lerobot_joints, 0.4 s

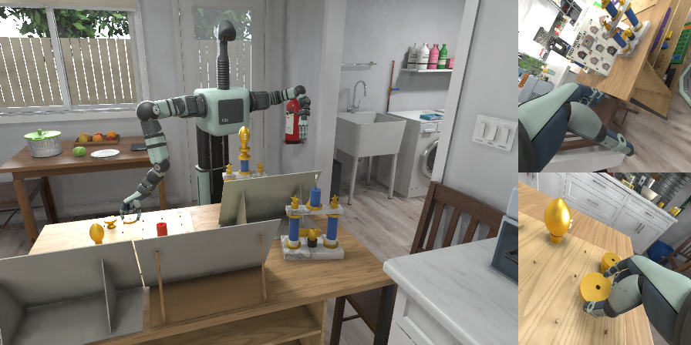R joints 107 54 2 102 49 29 88, 284 -581 833, 29 -21 -93, -55 -83 1, 33, tips 13 8 105, 12 71 105, 5 36 58, -8 34 52. L joints 98 132 100 136 72 -27 -117, 218 400 1048, 0 1 -100, -77 64 0, 81, tips 13 10 103, 18 -89 104, 3 -90 105, -11 -90 102. Torso joints 811. Base. Camera 1646 -819 1507, -79 51 -34, 55 84 1
{"right_j1.pos": 107.0, "right_j2.pos": 53.8, "right_j3.pos": 1.7, "right_j4.pos": 101.7, "right_j5.pos": 49.1, "right_j6.pos": 28.7, "right_j7.pos": 88.2, "right_grip.pos": 41, "right_thumb_x.pos": 12.5, "right_thumb_y.pos": 8.3, "right_thumb_z.pos": 104.5, "right_index_x.pos": 12.3, "right_index_y.pos": 71.2, "right_index_z.pos": 105.3, "right_middle_x.pos": 5.5, "right_middle_y.pos": 36.3, "right_middle_z.pos": 58.4, "right_ring_x.pos": -8.2, "right_ring_y.pos": 33.7, "right_ring_z.pos": 52.0, "left_j1.pos": 98.1, "left_j2.pos": 132.0, "left_j3.pos": 100.0, "left_j4.pos": 135.8, "left_j5.pos": 72.3, "left_j6.pos": -27.3, "left_j7.pos": -117.3, "left_grip.pos": 100, "left_thumb_x.pos": 12.6, "left_thumb_y.pos": 10.3, "left_thumb_z.pos": 103.3, "left_index_x.pos": 17.7, "left_index_y.pos": -89.0, "left_index_z.pos": 104.3, "left_middle_x.pos": 3.4, "left_middle_y.pos": -89.5, "left_middle_z.pos": 105.3, "left_ring_x.pos": -10.6, "left_ring_y.pos": -90.1, "left_ring_z.pos": 102.1, "t1.pos": 811.2, "forward.pos": 0.0, "left.pos": 0.0, "turn_left.pos": 0.0}

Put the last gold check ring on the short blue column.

{"right_j1.pos": 131.1, "right_j2.pos": 52.3, "right_j3.pos": -7.3, "right_j4.pos": 108.1, "right_j5.pos": 53.2, "right_j6.pos": 24.9, "right_j7.pos": 75.8, "right_grip.pos": 22, "right_thumb_x.pos": 13.6, "right_thumb_y.pos": 21.6, "right_thumb_z.pos": 103.5, "right_index_x.pos": 13.6, "right_index_y.pos": 57.7, "right_index_z.pos": 104.5, "right_middle_x.pos": 5.5, "right_middle_y.pos": 36.3, "right_middle_z.pos": 54.3, "right_ring_x.pos": -8.2, "right_ring_y.pos": 33.7, "right_ring_z.pos": 49.2, "left_j1.pos": 98.1, "left_j2.pos": 132.0, "left_j3.pos": 99.9, "left_j4.pos": 135.8, "left_j5.pos": 72.2, "left_j6.pos": -27.3, "left_j7.pos": -117.3, "left_grip.pos": 100, "left_thumb_x.pos": 12.6, "left_thumb_y.pos": 10.3, "left_thumb_z.pos": 103.3, "left_index_x.pos": 17.7, "left_index_y.pos": -89.0, "left_index_z.pos": 104.3, "left_middle_x.pos": 3.4, "left_middle_y.pos": -89.5, "left_middle_z.pos": 105.3, "left_ring_x.pos": -10.6, "left_ring_y.pos": -90.1, "left_ring_z.pos": 102.1, "t1.pos": 811.5, "forward.pos": 0.0, "left.pos": 0.0, "turn_left.pos": 0.0}
